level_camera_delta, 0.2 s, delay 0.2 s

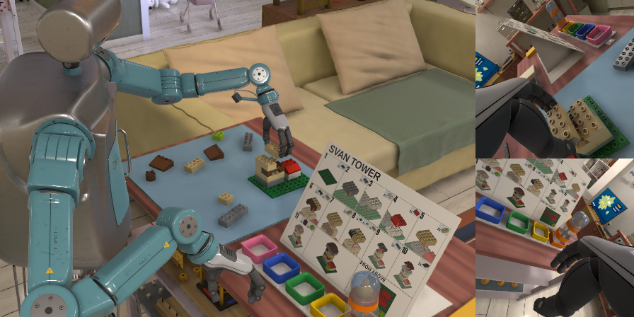R -3 905 998, 0 100 0, 100 0 8, 57, tips 15 10 124, 21 83 125, 4 83 125. L 117 930 1666, -1 100 0, -60 -1 80, 58, tips 14 -9 124, 21 -82 125, 5 -82 126. Base. Camera 1852, 0 50 87, 100 -1 0

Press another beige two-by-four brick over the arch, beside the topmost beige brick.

R500500500500500500501t500499500i500500500m500500500 L506514502500507500485t501476497i500516498m500509499 B500500500
